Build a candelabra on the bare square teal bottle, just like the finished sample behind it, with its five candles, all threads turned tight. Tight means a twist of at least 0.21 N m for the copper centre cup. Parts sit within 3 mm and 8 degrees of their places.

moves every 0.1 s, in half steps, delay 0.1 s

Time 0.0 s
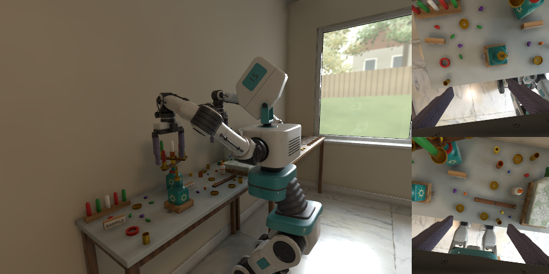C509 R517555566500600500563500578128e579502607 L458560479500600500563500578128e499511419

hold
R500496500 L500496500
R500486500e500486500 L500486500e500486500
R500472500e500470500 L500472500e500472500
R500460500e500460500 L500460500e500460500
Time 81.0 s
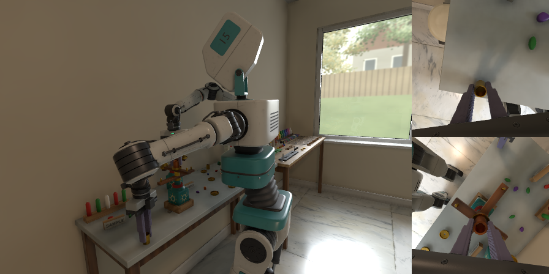C509 R460572505500600500403500525031e508481557 L436624435500600500533500594026e458529368

hold
hold
hold
hold
hold
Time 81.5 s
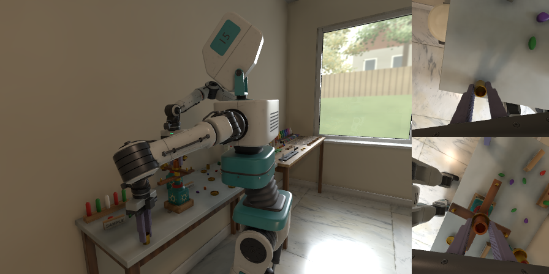C509 R460572505500600500407500536039e508480556 L436624435500600500533500594026e458529368

R500500500500454500500
R500500500500408500500
R499500502500394500500e496520516
R500500500499392502500
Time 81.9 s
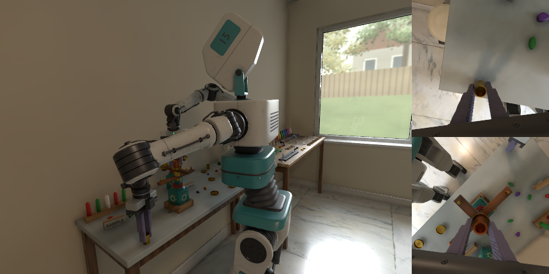C509 R460572505500600500400500493039e508483558 L436624435500600500533500594026e458529368

R500500500500392500500
R500500500500392500500
R500500500500392500500
R500500500500392500500
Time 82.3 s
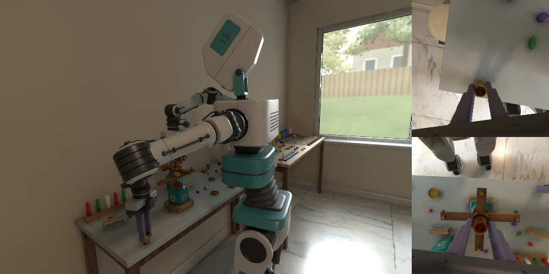C509 R459572505500600500437500422039e507488561 L436624435500600500533500594026e458529368

R500500500500392500500
R500500500500392500500
R500500500499392502500
R500500500499392502500
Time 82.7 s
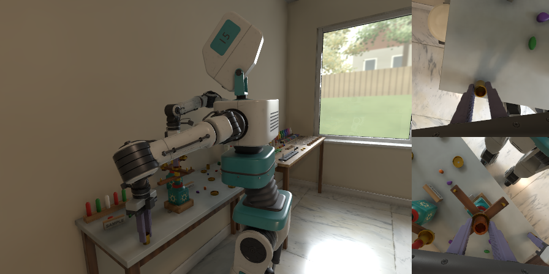C509 R460572505500600500514500401039e505493563 L436624435500600500533500594026e458529368

R502502501500392500500e498512504
R500500500500390500500
R500500500500390500500
R500500500500392500500
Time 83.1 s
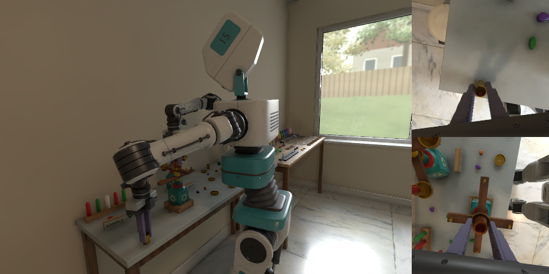C509 R460572505500600500583500443039e505496565 L436624435500600500533500594026e458529368

R500500500500392500500
R500500500500392500500
R500500500500392500500
R500500500500392500500
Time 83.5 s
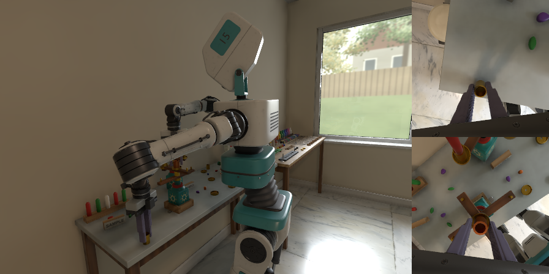C509 R459572505500600500598500522039e504501566 L436624435500600500533500594026e458529368

R500500500500392500500
R500500500502392501500e498506499
R500500500502392501500
R500500500500392500500
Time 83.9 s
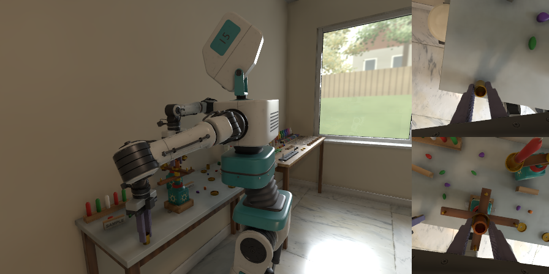C509 R460572505500600500551500586039e504503566 L436624435500600500533500594026e458529368

R500502500500392500500
R500500500500392500500
R500500500500392500500
R500500500500398500461
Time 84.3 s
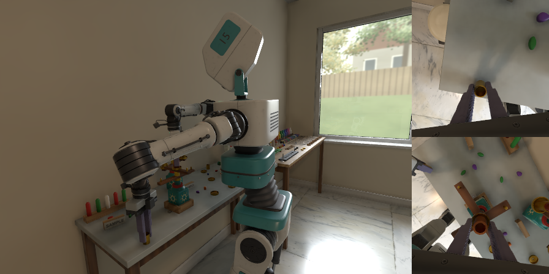C509 R460572505500600500472500596039e504506566 L436624435500600500533500594026e458529368

R500500500500438500500
hold
hold
hold
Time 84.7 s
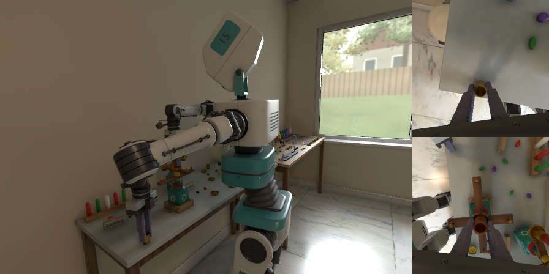C509 R460572505500600500438500579031e503508566 L436624435500600500533500594026e458529368

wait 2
R500500500500546500500e501488498
R500500500500592500500
R500500500500608500500
R500500500500608500500
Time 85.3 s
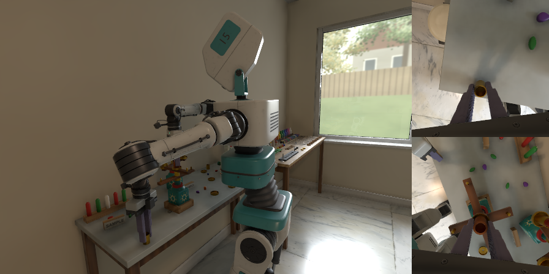C509 R460572505500600500468500595031e504506566 L436624435500600500533500594026e458529368

R500500500500608500500
R500500500500608500500
R500500500500608500500
R500500500500608500500
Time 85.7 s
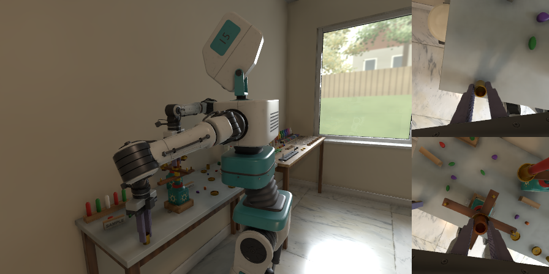C509 R460572505500600500548500588031e504504566 L436624435500600500533500594026e458529368

R500500500500608500500e502482496
R500500500500608500500
R500500500498608499500
R500500500498608499500
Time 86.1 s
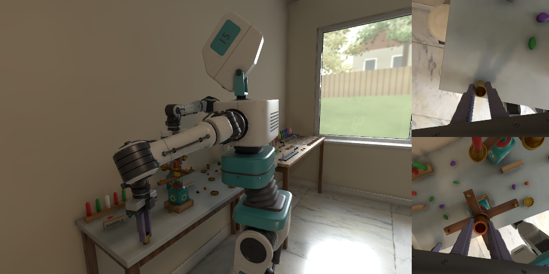C509 R460572505500600500597500525031e504501565 L436624435500600500533500594026e458529368

R500500500500608500500
R500500500500608500500
R500500500500608500500e503480495
R500500500500608500500
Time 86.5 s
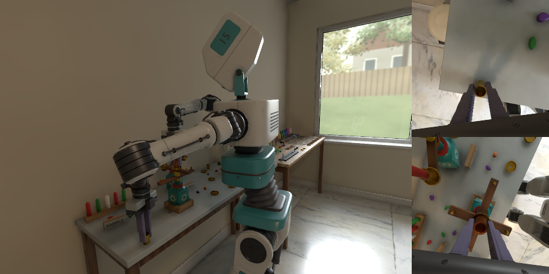C509 R459572505500600500585500447031e505498565 L436624435500600500533500594026e458529368

R500500500498608499500
R500500500498608499500
R500500500500608500500
R500500500500608500500e505478494
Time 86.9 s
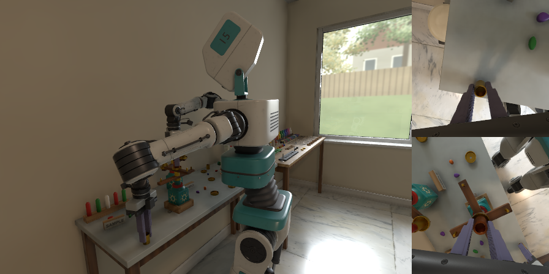C509 R459572505500600500519500402031e505494564 L436624435500600500533500594026e458529368

R500500500500608500500
R500500500500608500500
R500500500500608500500
R500500500500608500500e508472488
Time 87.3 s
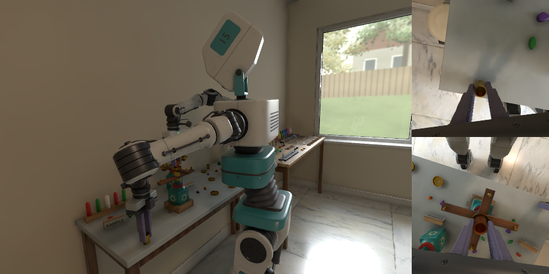C509 R459572505500600500441500419031e506489562 L436624435500600500533500594026e458529368

R500500500500608500500
R500500500500608500500
R500500500500608500500
R500500500500600500510
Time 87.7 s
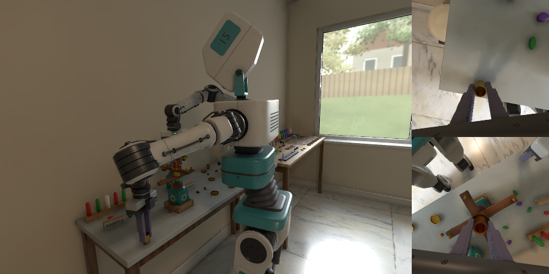C509 R460572505500600500401500488031e508484559 L436624435500600500533500594026e458529368

R500500500500564500508
R500500500500524500500
R500500500500506500500
hold
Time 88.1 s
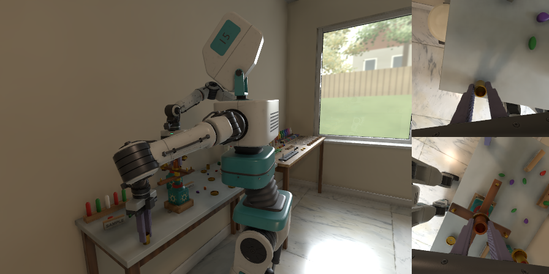C509 R460572505500600500407500536031e508480557 L436624435500600500533500594026e458529368

hold
hold
hold
R500500500500454500500
R500500500500408500500
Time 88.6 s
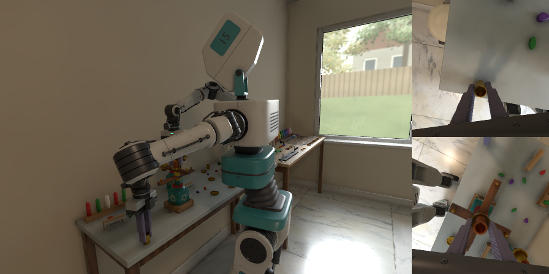C509 R460572505500600500405500533039e508480557 L436624435500600500533500594026e458529368

R499500502500392500500
R500500500499392502500
R500500500499392502500
R500500500500390500500
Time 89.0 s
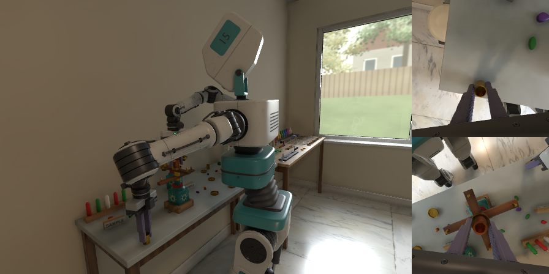C509 R459572505500600500411500454039e507486560 L436624435500600500533500594026e458529368

R500502500500390500500
R500502500500392500500
R500500500502392501500e497514505
R500498500500392500500
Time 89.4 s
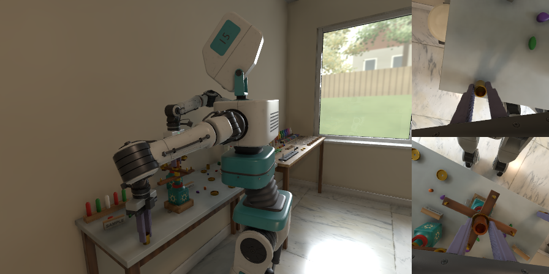C509 R459572505500600500474500404039e506492563 L436624435500600500533500594026e458529368

R502500501500392500500
R500500500499392502500
R500502500500392500500
R500500500500392500500
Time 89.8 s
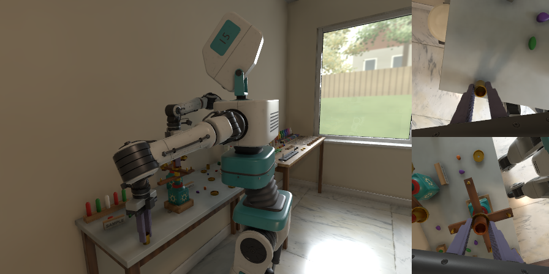C509 R460572505500600500553500415039e505495564 L436624435500600500533500594026e458529368

R500500500500392500500
R500500500500390500500e497510501
R501500498500390500500
R501500498500392500500
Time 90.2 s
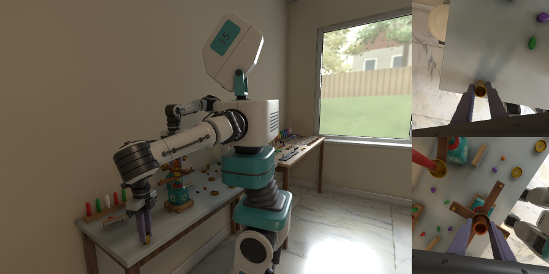C509 R460572505500600500598500481039e505499565 L436624435500600500533500594026e458529368

R500500500500392500500
R499500502500392500500
R499500502500392500500
R500500500500392500500
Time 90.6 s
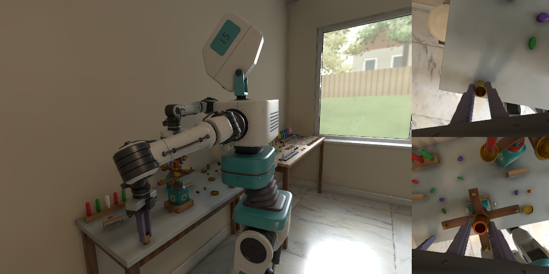C509 R460572505500600500581500559039e504503566 L436624435500600500533500594026e458529368

R500500500500392500500
R500500500502392501500e498504499
R500500500502390501500
R501500498500390500500
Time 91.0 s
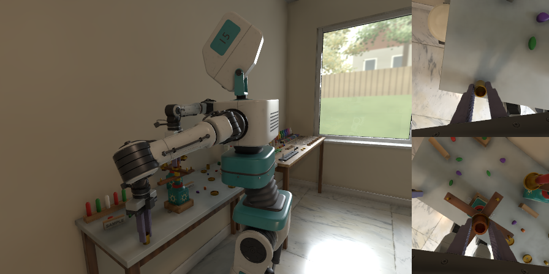C509 R459572505500600500512500599039e504505566 L436624435500600500533500594026e458529368

R500502500500392500500
R499500502500400500461
R500500500500438500500
hold
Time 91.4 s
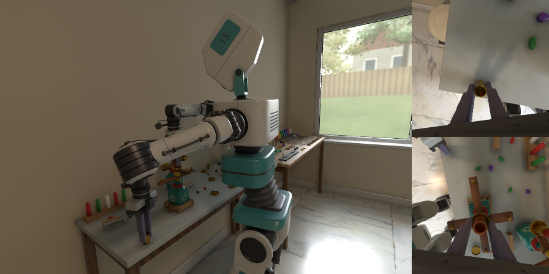C509 R459572505500600500440500580039e503507566 L436624435500600500533500594026e458529368

R500500500500500500500
hold
R500500500
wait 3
R500500500500544500500
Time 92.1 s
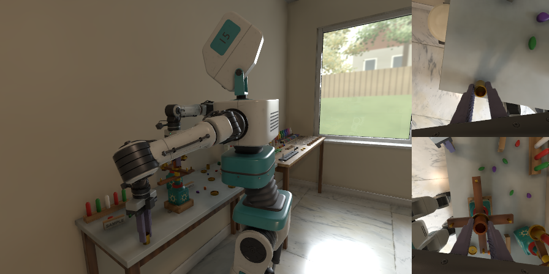C509 R460572505500600500438500579031e503507566 L436624435500600500533500594026e458529368

R500500500500588500500
R500500500500602500500
R500500500500602500500e503484499
R500500500500604500500
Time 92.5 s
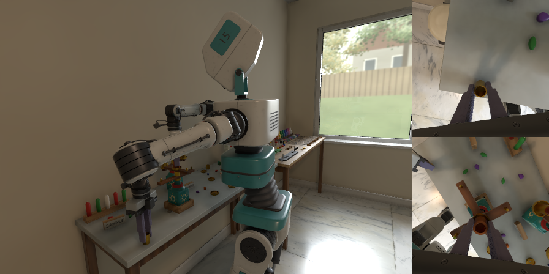C509 R460572505500600500485500599031e504507566 L436624435500600500533500594026e458529368

R500500500500604500500
R500500500500604500500
R500500500500604500500
R500500500500604500500
